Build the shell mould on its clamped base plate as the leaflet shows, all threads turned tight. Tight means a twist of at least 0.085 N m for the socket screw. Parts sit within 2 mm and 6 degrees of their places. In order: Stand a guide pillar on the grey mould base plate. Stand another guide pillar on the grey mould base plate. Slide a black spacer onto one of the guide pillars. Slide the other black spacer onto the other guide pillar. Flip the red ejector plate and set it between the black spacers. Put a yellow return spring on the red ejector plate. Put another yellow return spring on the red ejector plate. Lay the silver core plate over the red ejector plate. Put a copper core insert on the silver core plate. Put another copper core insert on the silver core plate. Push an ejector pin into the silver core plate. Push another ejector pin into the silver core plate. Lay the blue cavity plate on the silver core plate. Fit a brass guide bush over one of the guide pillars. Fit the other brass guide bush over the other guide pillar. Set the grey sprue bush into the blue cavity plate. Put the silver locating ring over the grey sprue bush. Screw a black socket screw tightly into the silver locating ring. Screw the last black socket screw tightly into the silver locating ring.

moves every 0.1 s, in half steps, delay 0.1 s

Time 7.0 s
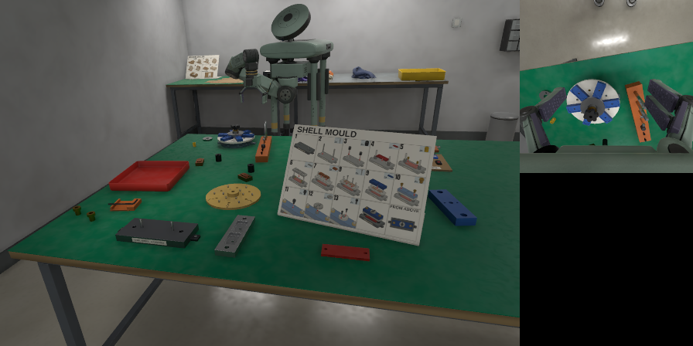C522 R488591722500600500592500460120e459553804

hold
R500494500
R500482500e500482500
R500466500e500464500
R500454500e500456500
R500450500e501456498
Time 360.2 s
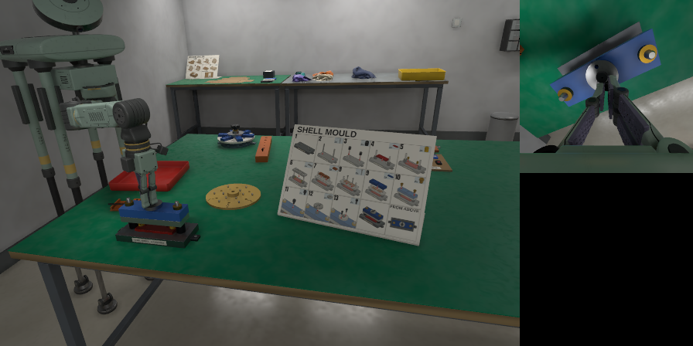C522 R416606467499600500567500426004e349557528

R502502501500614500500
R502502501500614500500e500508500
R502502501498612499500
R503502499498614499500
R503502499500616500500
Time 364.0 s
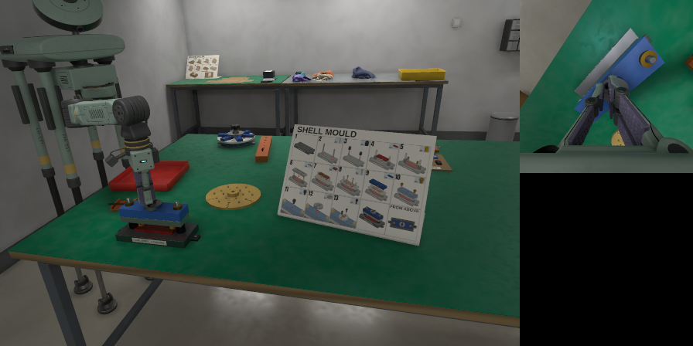C522 R416604467500600500443500582006e351555528

R500500500502388501500
R499502502502388501500
R499502502500388500500
R500500500500386500500
R500498500500386500500
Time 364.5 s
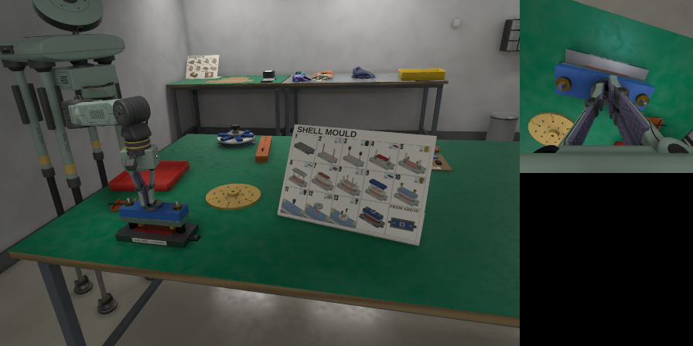C522 R416605467500600500400500490006e350555528

R500500500500388500500
R500500500500386500500
R499500502500388500500
R499500502500388500500
R498500499500386500500
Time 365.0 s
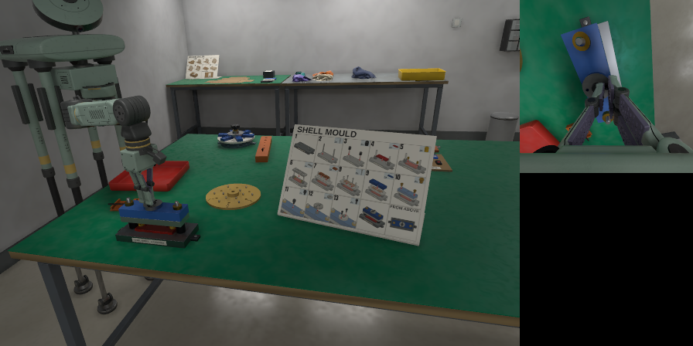C522 R416605467500600500461500408006e350556528

R498500499500388500500
R498500499502390501500
R500500500502388501500
R502500501500388500500
R500500500500386500500
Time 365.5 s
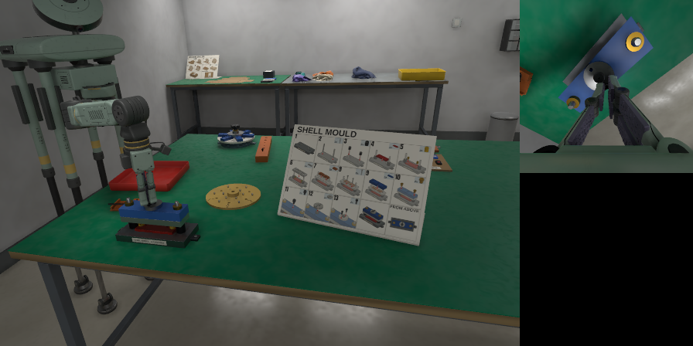C522 R416605467500600500560500420006e350556528

R498500499500388500500
R498500499500386500500
R499500497500386500500
R501500498500394500500
R502508501500434500500
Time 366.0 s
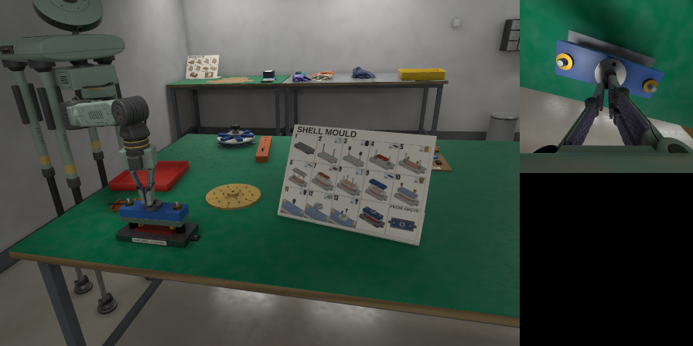C522 R416605467500600500599500515006e350556528

R500514500
R498512499
hold
hold
R500510500502550501500
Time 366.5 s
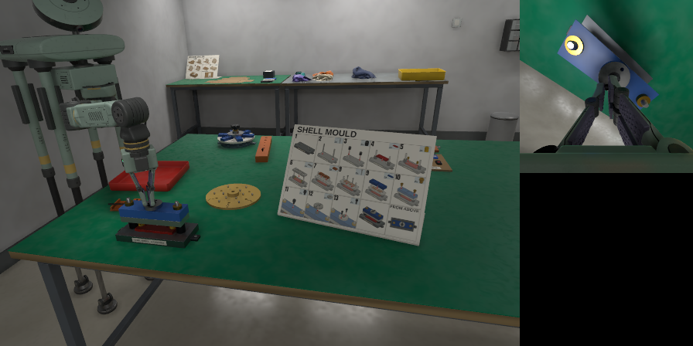C522 R416605467500600499590500543005e349557527

R500510500502600501500
R502510501500616500500
R502510501500618500500
R501510503500622500500e496508498
R502510501500624500500e501510498
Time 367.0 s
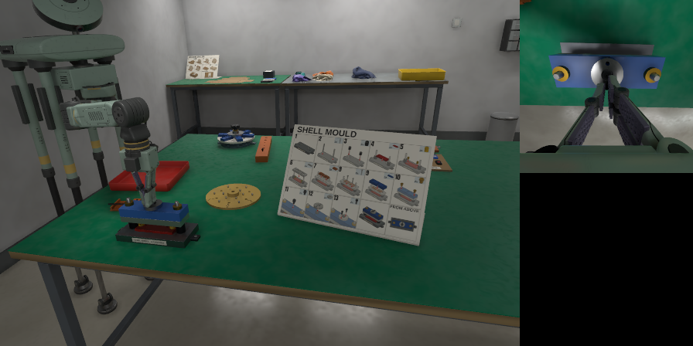C522 R416606467500600499594500467005e349556528

R502510501500620500500
R502510501501618498500
R502510501501622498500
R502510501500622500500
R503510499500620500500
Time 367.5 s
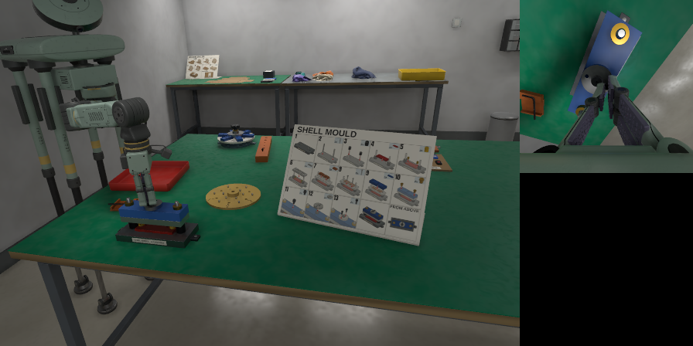C522 R416606467500600500511499401005e349557527

R503510499500620500500
R503510499500622500500
R503510499500620500500
R501510498501620498500
R501510498501622498500
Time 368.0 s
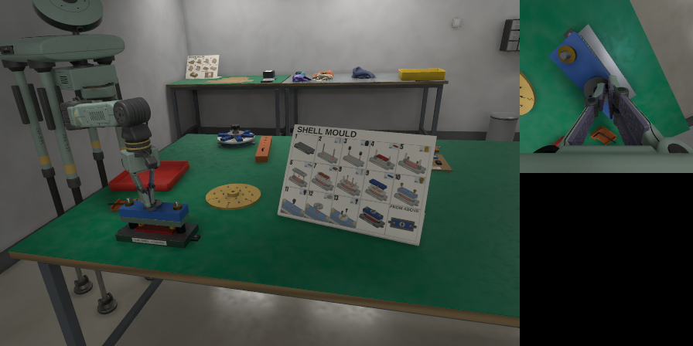C522 R416606467500600499416499445005e350557528

R501510498500620500500
R501510498502620501500
R499510497502622501500
R498510499500622500500
R498510499500622500500
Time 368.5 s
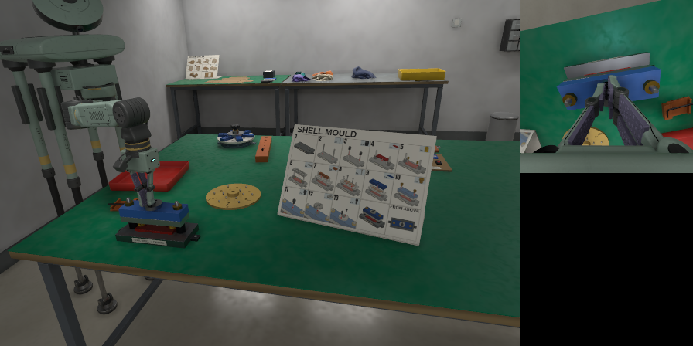C522 R416606467500600500414500551005e351556528

R498510499502618501500
R498510499502622501500
R498510499500614500500
R500510500500570500500
R500510500500528500500
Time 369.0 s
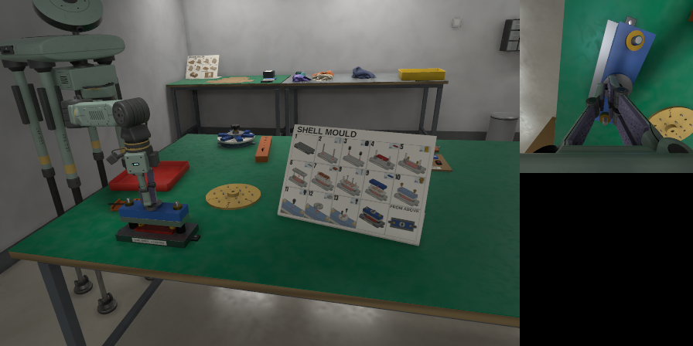C522 R416606467500600499505501600004e350555528

hold
hold
R500502500
R500494500502492501500
R500494500502452501500
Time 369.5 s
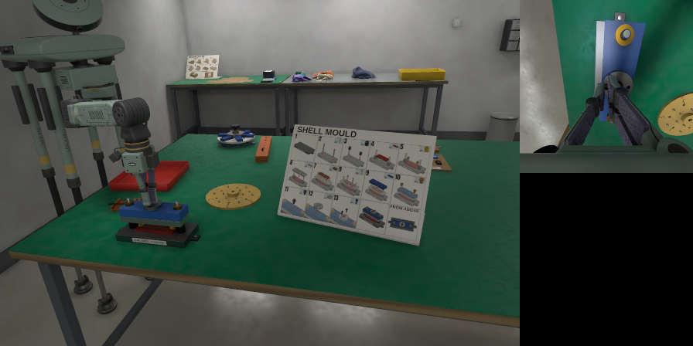C522 R416606467500600500516500599005e350555528

R500494500500408500500
R500498500500386500500
R500500500500384500500
R502502501500382500500
R502500501500382500500
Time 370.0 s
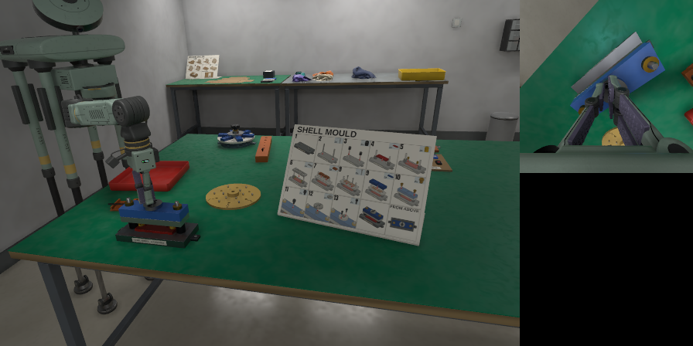C522 R416605467500600500433500574006e351555528

R502500501500380500500
R500500500500382500500
R499502502500382500500
R499500502500382500500
R499500502500384500500
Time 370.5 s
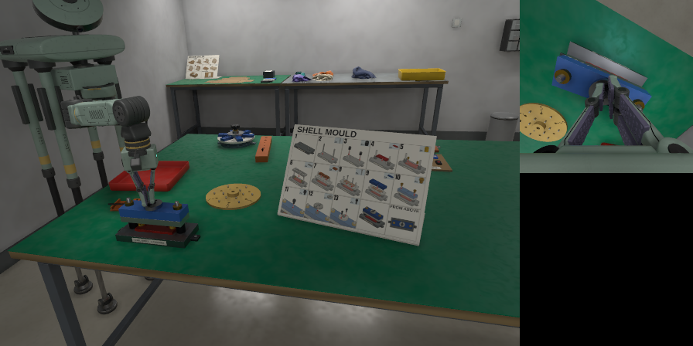C522 R416605467500600500404500472006e350555528

R499500502500384500500
R500500500500382500500
R500500500500380500500
R500500500500382500500
R498500499499382502500
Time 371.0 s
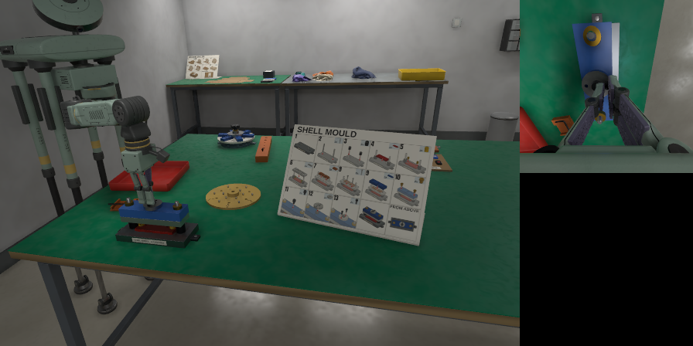C522 R416605467500600500483500402006e350556528

R498500499500384500500
R500500500500382500500
R498500499500380500500
R498500499500382500500
R498500499500380500500
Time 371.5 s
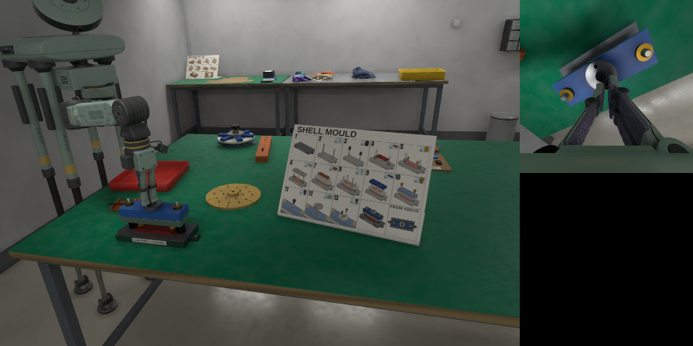C522 R416605467500600500580500440006e350556528

R500500500500382500500
R501500498500384500500
R501502498500388500500
R500508500499430502500
R500514500
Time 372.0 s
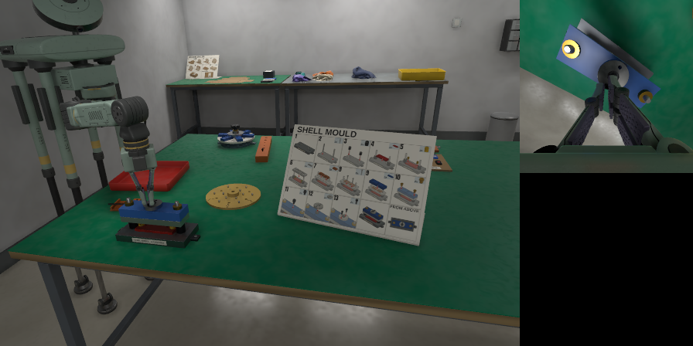C522 R416605467500600500592500539006e350556528

R500512500500496500500
hold
hold
R500508500502550501500
R500508500502600501500
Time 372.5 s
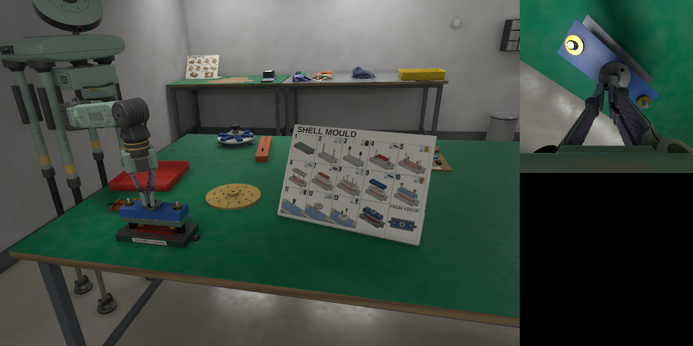C522 R416606467500600499592500539005e349557527

R500508500500618500500
R502508501500618500500e496512500
R502508501500622500500e498510499
R502508501500620500500
R502508501500618500500
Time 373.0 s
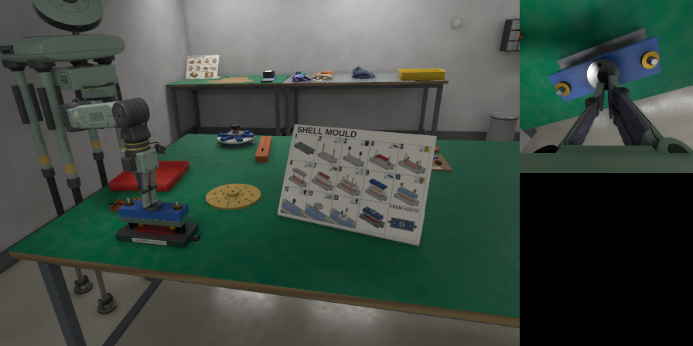C522 R416606467500600500577500437005e350558527

R502508501500620500500
R502508501500620500500
R502508501501622498500
R503508499500618500500
R503508499500622500500
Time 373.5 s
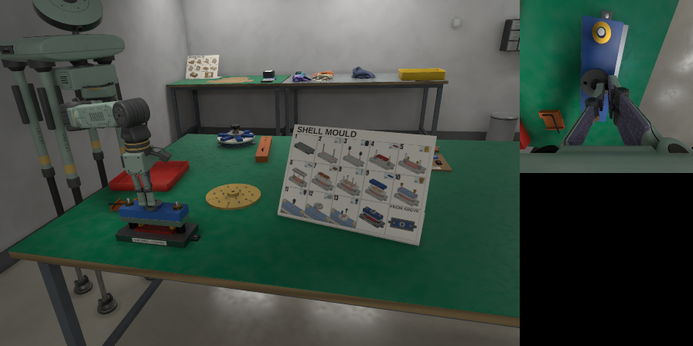C522 R416606467500600500478500402005e350557528

R503508499500622500500
R501508498500618500500
R501508498500618500500
R501508498500622500500
R501508498500622500500
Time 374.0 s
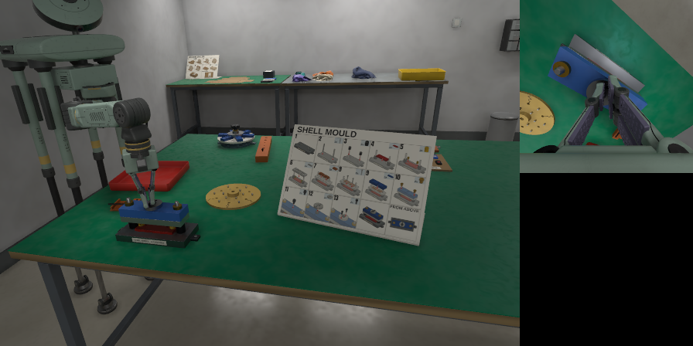C522 R416606467500600500403500475005e350557528

R501508498500622500500
R498508499500622500500
R498508499500620500500
R498508499500622500500
R498508499502622501500
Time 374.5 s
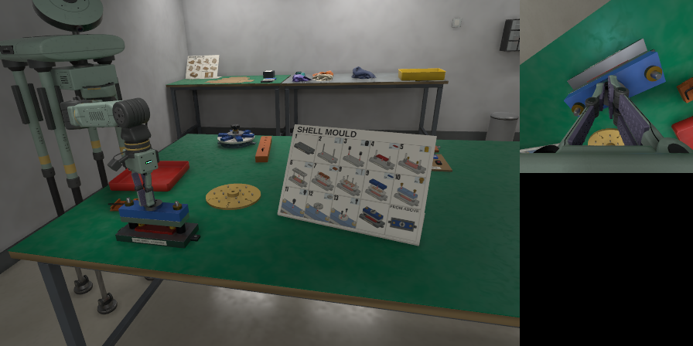C522 R416606467500600499435501576005e350556528

R498508499502620501500
R500508500500612500500
R500508500500574500500
hold
hold
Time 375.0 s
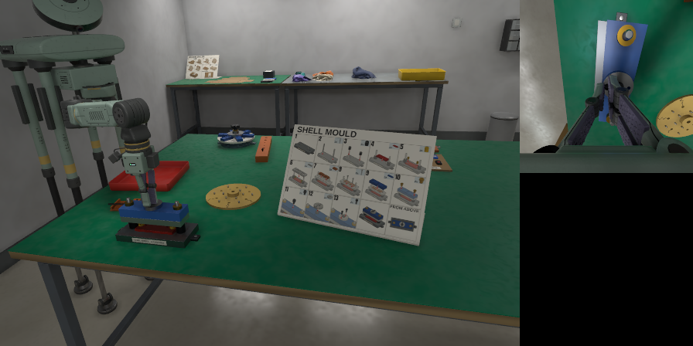C522 R416606467500600499516501599005e350556528

hold
R500500500
R500494500500494500500
R500492500500452500500
R500494500500408500500
R502500501502386501500
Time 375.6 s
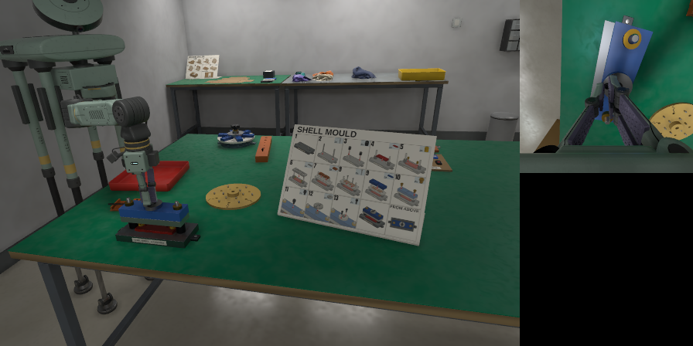C522 R416605467500600499492501600006e350555528

R502502501502382501500
R502500501500382500500
R499500502500382500500
R499500502500382500500
R500500500500382500500
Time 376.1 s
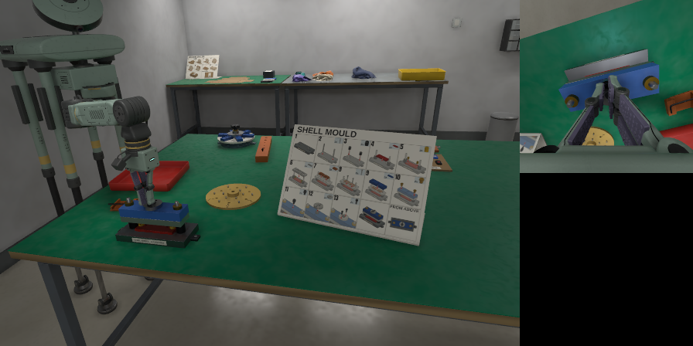C522 R416605467500600500407500537006e351555528

R500500500500384500500
R499500502500380500500
R499500502500380500500
R500500500500382500500
R500500500500380500500
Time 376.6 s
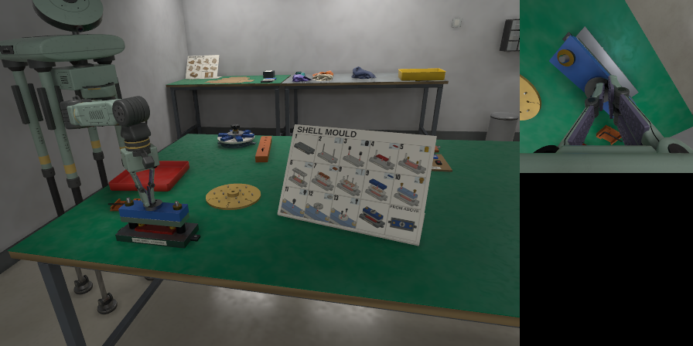C522 R416605467500600500425500434006e350556528

R500500500500380500500
R499500502500382500500
R499500502500382500500
R498500499500384500500
R499500497500384500500
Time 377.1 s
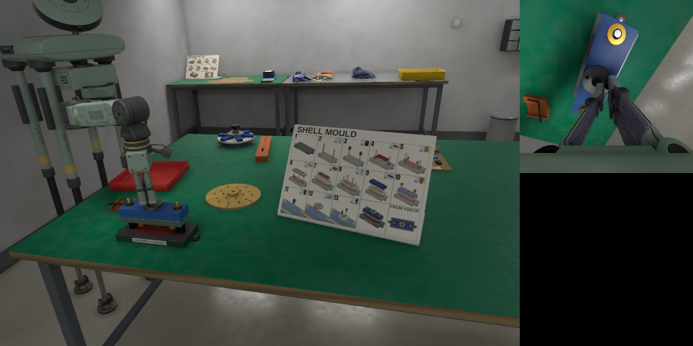C522 R416605468500600500525500403006e349556528

R500500500500382500500
R500500500499382502500
R498500499499382502500
R501500498500380500500
R501500498502384501500
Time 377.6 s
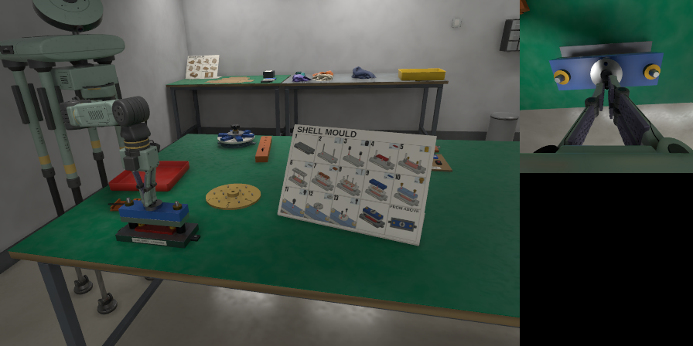C522 R416605467500600500598500481006e349556528

R501502498500392500500
R500508500500430500500
R498514499500476500500
R500512500
hold
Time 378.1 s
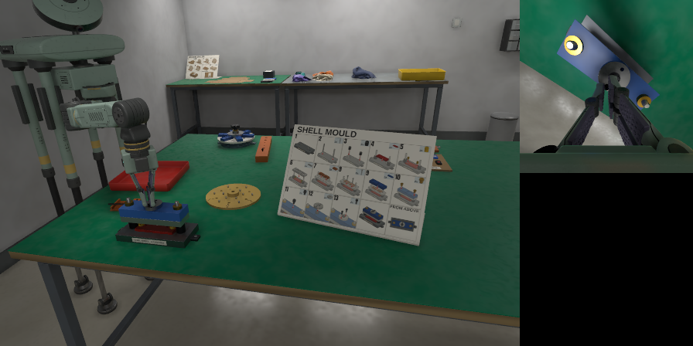C522 R416606467500600500590500543006e350557528

hold
R500510500500550500500
R500510500500600500500
R499510502502618501500e503510499
R501510503502622501500
R502510501500620500500
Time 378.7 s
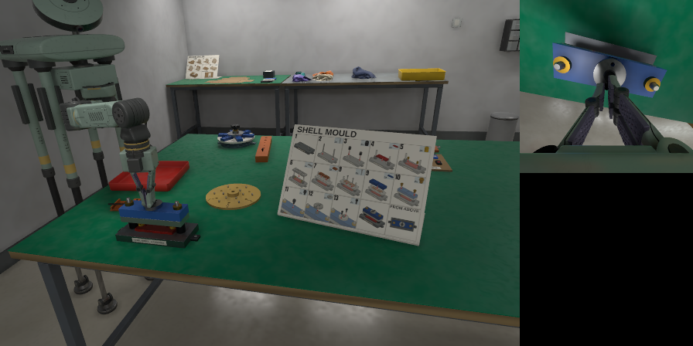C522 R416606467500600500599500487005e350557527

R502510501500620500500
R502510501500622500500
R502510501500622500500
R502510501500622500500
R502510501500620500500
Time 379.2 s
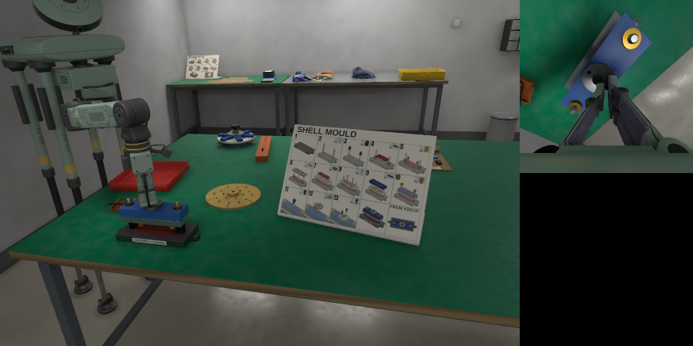C522 R416606467499600500532500405005e350557528

R503510499500622500500
R503510499500622500500
R503510499500622500500
R501510498500620500500
R501510498500620500500
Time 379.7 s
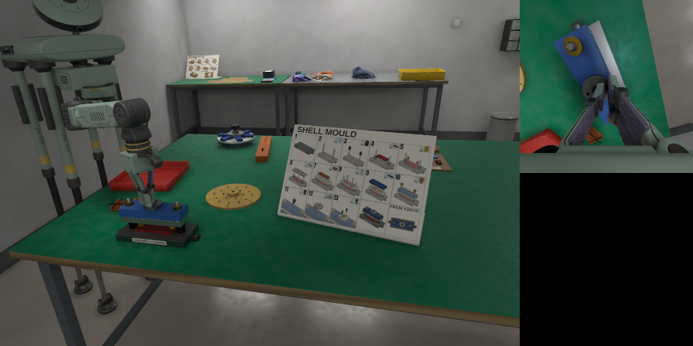C522 R416606467500600500429500429005e350557528

R501510498500620500500
R501510498500620500500
R501510498500620500500
R498510499500622500500
R498510499500620500500
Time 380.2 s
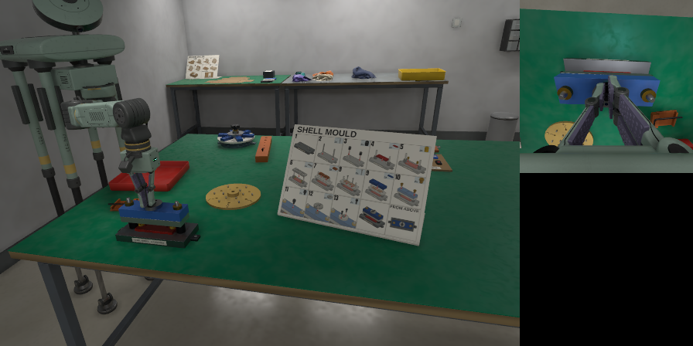C522 R416606467500600500405500532005e350556528

R498510499502620501500e503510499
R500510500502622501500
R500510500500622500500
R500510500500614500500
R500510500502570501500
